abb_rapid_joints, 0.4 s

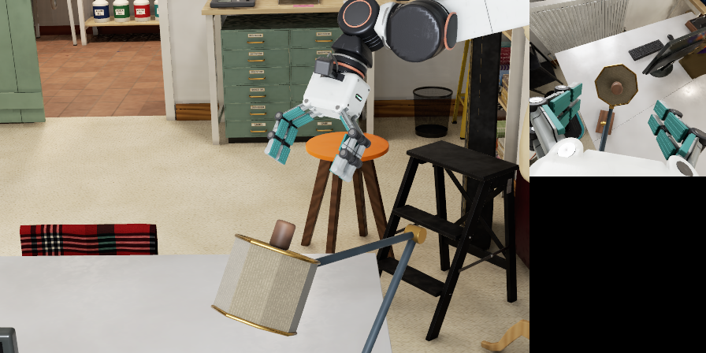R joints 29 4 107 37 84 -82, 563 -124 1373, 39 47 -79, 77 -64 0, 120. Torso joints 263. Camera 555 1173 1848, 5 -93 -35, -100 -5 -3
MoveAbsJ [29.1,3.9,107.0,37.0,83.7,-81.7], vmax, fine, tool0;
g_MoveTo 120.0;
Set_torso [263.2];

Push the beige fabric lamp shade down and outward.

Stop;
